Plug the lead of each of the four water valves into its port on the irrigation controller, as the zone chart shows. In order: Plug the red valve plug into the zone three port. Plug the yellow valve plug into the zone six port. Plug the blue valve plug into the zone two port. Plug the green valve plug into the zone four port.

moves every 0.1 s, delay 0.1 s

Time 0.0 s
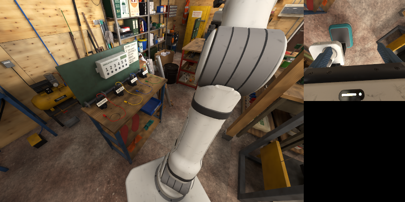C544 R572537367500600501595500532110e534519291 E481544

hold
B503500497
B509500491
B519500480
B528499467
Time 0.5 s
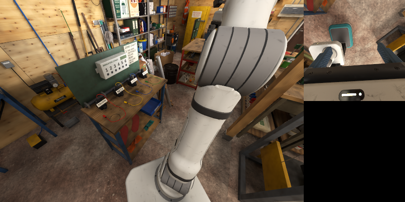C544 R572537367500600501595500532110e534519291 E481544

B536499456
R501500500 B542498446
B547497438
B550497433
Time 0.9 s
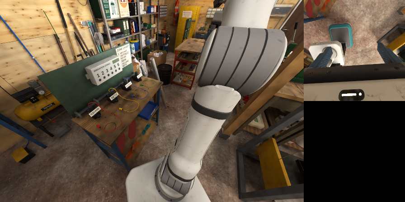C544 R572537366500600501595500532110e534519291 E481544

B551496431
B549495431
B544495435
B538494445
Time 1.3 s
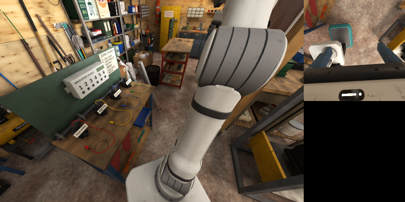C544 R572537366500600501595500532110e535519289 E481544

B530493459
B521491476
R500500500 B511491494
R499499498
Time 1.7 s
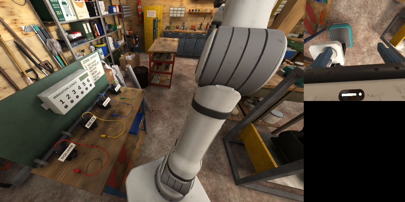C544 R572537366500600501595500532110e535519290 E481544

hold
hold
hold
hold
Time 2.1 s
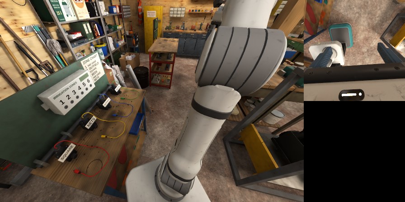C544 R572537367500600501595500532110e534519291 E481544

B500500500
R500505500e500505500
R500513501e500513500
R500521500e500519499
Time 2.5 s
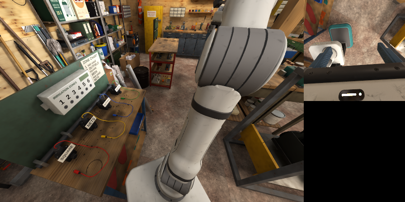C544 R572538367500600501595500532110e534518291 E481544

R500525499e499521498
R500525500e499521498
R500522500e500521499
R500516500e501521502
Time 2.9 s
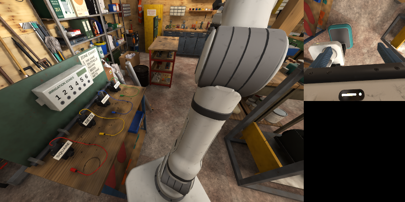C544 R572539367500600501595500532110e534517291 E481544

R500508500e502516503
hold
hold
hold
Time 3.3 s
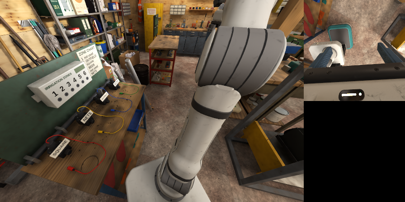C544 R572537367500600501595500532110e534519291 E481544

hold
E501500
E516497
E545493
E580487
